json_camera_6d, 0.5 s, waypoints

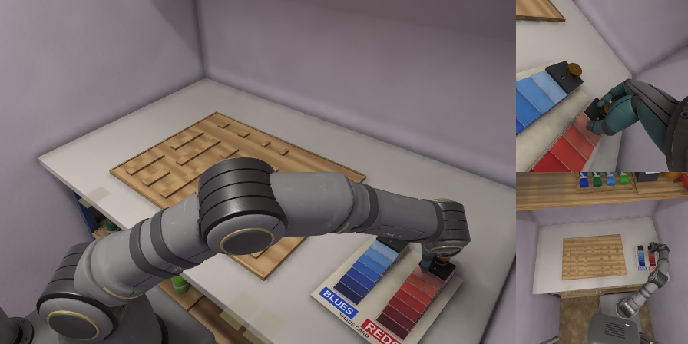R 329 168 729, 4 79 62, 64 -49 59, 19, tips 13 15 104, 14 58 105, 6 37 62. Base. Camera 651, -4 -79 -62
{"arm": {"position": [0.329, 0.168, 0.729], "rotation": [-0.764, -0.374, 0.526, 0.645, -0.491, 0.586], "gripper": 0.019, "thumb": [0.013, 0.015, 0.104], "index": [0.014, 0.058, 0.105], "middle": [0.006, 0.037, 0.062]}, "base": [0.000, 0.000, 0.000]}

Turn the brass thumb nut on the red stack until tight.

{"arm": {"position": [0.354, 0.163, 0.735], "rotation": [-0.763, -0.374, 0.527, 0.646, -0.491, 0.585], "gripper": 0.024, "thumb": [0.013, 0.015, 0.104], "index": [0.012, 0.068, 0.105], "middle": [0.006, 0.037, 0.061]}, "base": [0.000, 0.000, 0.000]}
